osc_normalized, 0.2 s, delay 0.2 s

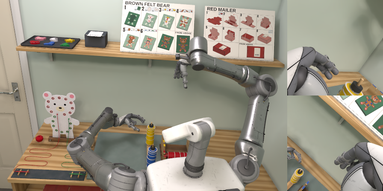R 533 -89 582, 0 0 -100, 100 0 0, 104, tips 9 -10 133, 25 112 135, 6 113 135, -11 113 131. L 743 55 179, -40 -85 -35, -87 47 -13, 70, tips 12 -8 134, 26 -94 136, 7 -94 136, -11 -44 71. Base. Camera -527 322 1058, 87 -19 -46, -18 -98 7

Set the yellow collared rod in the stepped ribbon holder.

[0.000, 0.000, 0.000, 0.000, 0.000, 0.000, -1.00, 0.000, 0.000, 0.000, 0.000, 0.000, 0.000, 0.000, 0.000, 0.000, 0.000, 0.000, 0.000, -0.011, -0.063, -0.160, -0.104, 0.138, -0.043, -0.36, 0.000, 0.000, 0.000, 0.000, 0.000, 0.000, 0.000, 0.000, 0.000, 0.000, 0.000, 0.000, 0.000, 0.000, 0.000]
